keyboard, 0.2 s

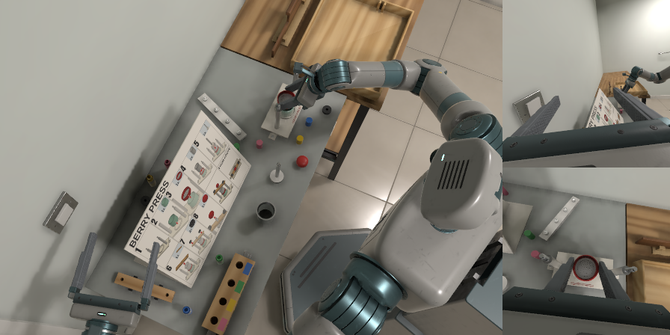R 113 1346 748, -46 86 21, 41 0 91, 58. L -272 1028 214, 15 7 99, 99 2 -15, 128. Base. Camera 1434, 0 93 36, 100 0 0

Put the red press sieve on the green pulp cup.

R> d1 f2 s1 x10
